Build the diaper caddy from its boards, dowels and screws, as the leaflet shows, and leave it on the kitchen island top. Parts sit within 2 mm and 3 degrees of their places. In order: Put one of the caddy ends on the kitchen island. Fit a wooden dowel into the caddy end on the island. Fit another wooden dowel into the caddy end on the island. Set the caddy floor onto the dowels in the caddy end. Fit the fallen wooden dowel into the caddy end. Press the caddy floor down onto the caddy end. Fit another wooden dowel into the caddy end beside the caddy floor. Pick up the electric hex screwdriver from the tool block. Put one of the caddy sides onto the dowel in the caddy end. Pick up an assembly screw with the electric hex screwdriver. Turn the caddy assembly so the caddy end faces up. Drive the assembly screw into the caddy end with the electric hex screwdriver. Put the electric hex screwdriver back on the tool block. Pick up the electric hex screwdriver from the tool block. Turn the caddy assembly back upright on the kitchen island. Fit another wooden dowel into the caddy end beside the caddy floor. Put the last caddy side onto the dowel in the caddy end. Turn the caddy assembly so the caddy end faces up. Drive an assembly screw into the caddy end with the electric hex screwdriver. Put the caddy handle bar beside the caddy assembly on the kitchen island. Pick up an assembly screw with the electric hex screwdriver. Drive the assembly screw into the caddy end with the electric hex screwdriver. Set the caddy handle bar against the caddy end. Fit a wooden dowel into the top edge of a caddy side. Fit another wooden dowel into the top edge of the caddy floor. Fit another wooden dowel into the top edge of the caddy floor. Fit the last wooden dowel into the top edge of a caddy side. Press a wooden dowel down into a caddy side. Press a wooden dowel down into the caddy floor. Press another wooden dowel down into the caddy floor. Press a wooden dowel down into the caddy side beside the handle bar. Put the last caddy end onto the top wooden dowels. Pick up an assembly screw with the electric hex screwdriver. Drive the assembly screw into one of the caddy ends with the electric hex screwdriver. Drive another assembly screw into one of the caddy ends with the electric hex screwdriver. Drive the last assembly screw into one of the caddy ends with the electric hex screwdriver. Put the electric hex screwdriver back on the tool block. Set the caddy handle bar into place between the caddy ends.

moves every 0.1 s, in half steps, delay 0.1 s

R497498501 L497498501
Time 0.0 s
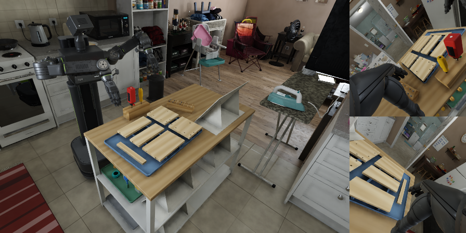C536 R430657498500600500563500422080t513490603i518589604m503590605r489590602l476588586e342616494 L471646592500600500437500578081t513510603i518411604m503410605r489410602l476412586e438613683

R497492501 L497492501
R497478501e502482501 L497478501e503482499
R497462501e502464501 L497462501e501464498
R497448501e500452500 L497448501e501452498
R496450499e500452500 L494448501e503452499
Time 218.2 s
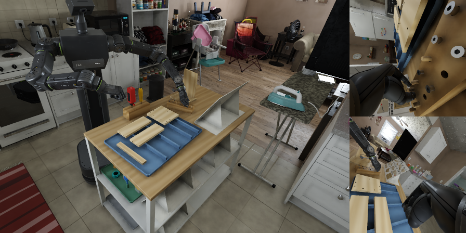C536 R445643475531594515593467516000t518537567i515538604m505537562r492534556l481533551e340624481 L543701570562577487520500598005t512473605i513448605m505463562r492466556l482467550e474628640

Lt500495500i499499500
Li500498500
Lt501496498i501506498m500500499r500500499l500500499
Lm500500497r500500497l500500498
Lt501496498i501507498l501500498
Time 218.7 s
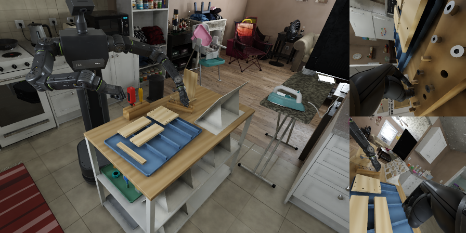C536 R445643475531594515593467516000t518537567i515538604m505537562r492534556l481533551e340624481 L543701570562577487520500598001t512469604i513447605m505463562r492466555l482467550e474628640

Lt501496499m500500497l501500498
L496496502m500500498r500500498l501499498
L496494502m500500498
L496488502r500499498l500499499
L498482503
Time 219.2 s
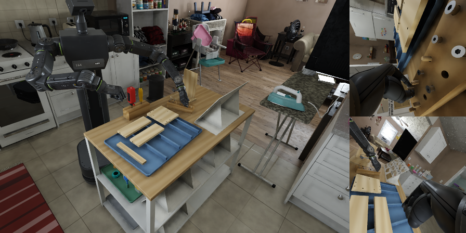C536 R445643475531594515593467516000t518537567i515538604m505537562r492534556l481533551e340624481 L543701570562577487520500598001t512469604i513449605m506463558r492466552l483467547e474627640

L498478503
L497474501
L497474501
L497470501
L496474502
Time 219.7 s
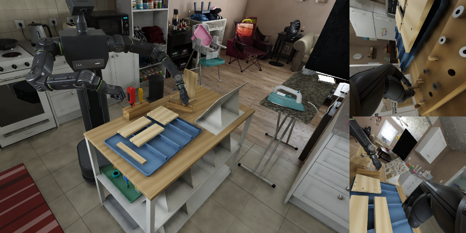C536 R445643475531594515593467516000t518537567i515538604m505537562r492534556l481533551e340624481 L544697570562577487520500598000t512469604i513451604m506463558r492465551l482466546e475623641

hold
hold
hold
hold
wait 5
L500476507500498500500
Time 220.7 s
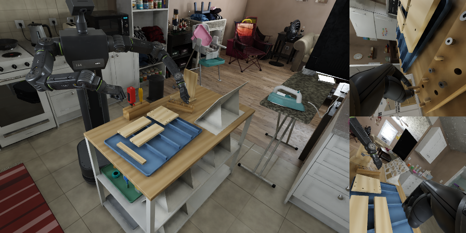C536 R445643475531594515593467516000t518537567i515538604m505537562r492534556l481533551e340624481 L543694570562577487520500598000t512469604i513451604m506463558r492465551l482466546e475622641

L507456522499492502500
L525458551501478506500e495472518
L544476581503460509500e494476515
L556504595508444510500e507476497
L558522591509434511500
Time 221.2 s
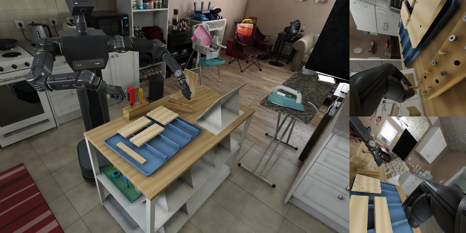C536 R445643475531594515593467516000t518537567i515538604m505537562r492534556l481533551e340624481 L549689580560580497506499600000t512469604i513451604m506463558r492465551l482466546e474617645

L549528573509436508500
L540524555507440505500e515500474
L534520546506444502500e510516478
L533516547506440499500e504538483
L531516553506432499500e499556484
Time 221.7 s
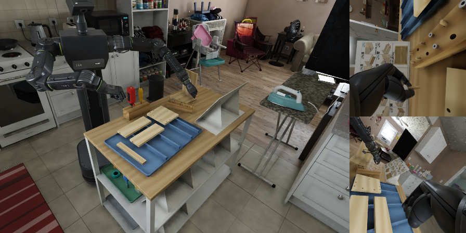C536 R445643475531594515593467516000t518537567i515538604m505537562r492534556l481533551e340624481 L558695595550583527462493592000t512469604i513451604m506463558r492465551l482466546e477617640

L526516554505424496500e490572486
L517516553506420495500e486578481
L506516551507420490500e489578473
L497514547506420487500
L492510540506428485500
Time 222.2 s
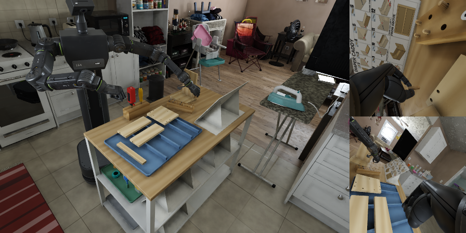C536 R445643475530594515593467516000t518537567i515538604m505537562r492534556l481533551e340624481 L563699607529580552419492558000t512468604i513451604m506463558r492465551l482466546e475632637

L487506530505440486500
L486504520504454488500
L489500512502468490500
L491498506502480494500
hold
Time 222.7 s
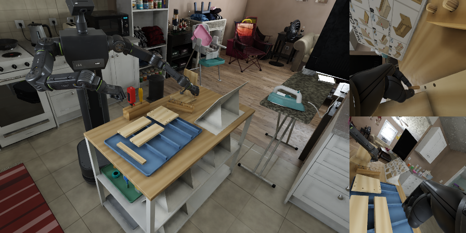C536 R445643475530594515593467516000t518537567i515538604m505537562r492534556l481533551e340624481 L561700613514577562403499523000t513467604i513451605m506463558r492465551l482466546e474639632

L496498502501498498500
hold
hold
hold
hold
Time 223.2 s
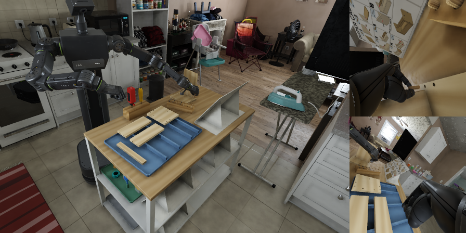C536 R445643475531594515593467516000t518537567i515538604m505537562r492534556l481533551e340624481 L560701613514576563402500521000t513468604i513451605m506463558r492465551l482466546e474640632

hold
hold
hold
hold
hold
L495504504496500492500
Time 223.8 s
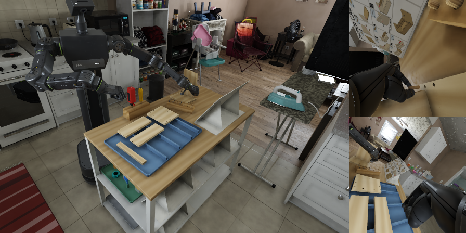C536 R445643475531594515593467516000t518537567i515538604m505537562r492534556l481533551e340624481 L560701613514576563402500521000t513468604i513451605m506463558r492465551l482466546e474640632

L492512504493500485500
L492514504491500484500t499497499
L493512503494500488500
L496506502496500492500
hold
